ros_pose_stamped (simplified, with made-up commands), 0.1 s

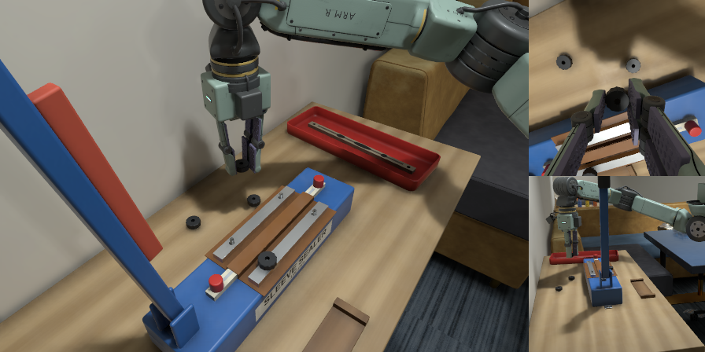R 760 146 124, 0 1 -100, -21 -98 -1, 24. Base. Camera 394 417 461, 58 -51 -63, -67 -74 -2
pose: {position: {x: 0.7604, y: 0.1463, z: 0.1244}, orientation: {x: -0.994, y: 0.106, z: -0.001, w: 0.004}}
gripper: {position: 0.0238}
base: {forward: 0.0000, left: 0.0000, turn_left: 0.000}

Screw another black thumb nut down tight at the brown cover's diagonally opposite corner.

pose: {position: {x: 0.7434, y: 0.1390, z: 0.1244}, orientation: {x: -1.000, y: 0.019, z: 0.004, w: 0.000}}
gripper: {position: 0.0160}
